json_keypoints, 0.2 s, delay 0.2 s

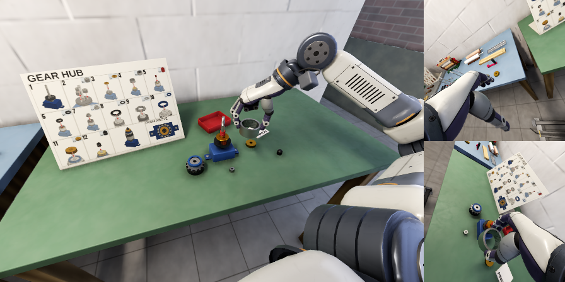R 386 -377 1005, 0 0 -100, 77 64 0, 51, tips 15 14 124, 24 79 125, 6 79 125, -10 42 57, -22 41 52. L 375 499 1090, 0 0 -100, -100 0 0, 96, tips 15 12 123, 21 -106 124, 4 -106 125, -13 -107 122, -28 -104 102. Base. Head -36 41. Camera 119 -50 1293, 62 -44 -65, -58 -81 0
{"right": {"points": [385.5, -376.8, 1124.8, 358.7, -399.2, 1004.7, 413.2, -354.2, 1004.9], "thumb": [14.6, 13.6, 124.4], "index": [23.8, 79.0, 125.3], "middle": [6.3, 79.4, 125.3], "ring": [-10.4, 41.5, 56.6], "little": [-21.9, 41.4, 51.7]}, "left": {"points": [375.4, 498.7, 1210.1, 317.5, 498.7, 1090.1, 433.5, 498.5, 1090.2], "thumb": [15.0, 12.0, 123.1], "index": [21.1, -105.7, 124.2], "middle": [4.0, -106.2, 125.3], "ring": [-12.6, -106.9, 121.5], "little": [-28.2, -104.4, 102.2]}, "base": [0.0, 0.0, 0.000], "head": [-0.620, 0.711]}

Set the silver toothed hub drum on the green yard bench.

{"right": {"points": [344.2, -401.3, 1050.1, 322.7, -419.4, 930.1, 365.9, -383.5, 930.1], "thumb": [16.9, 36.2, 120.4], "index": [22.5, 67.6, 123.5], "middle": [6.3, 67.9, 122.5], "ring": [-10.4, 42.5, 56.1], "little": [-21.6, 41.8, 51.2]}, "left": {"points": [375.5, 499.5, 1209.6, 317.6, 499.5, 1089.5, 433.6, 499.4, 1089.6]}, "base": [0.0, 0.1, 0.000]}
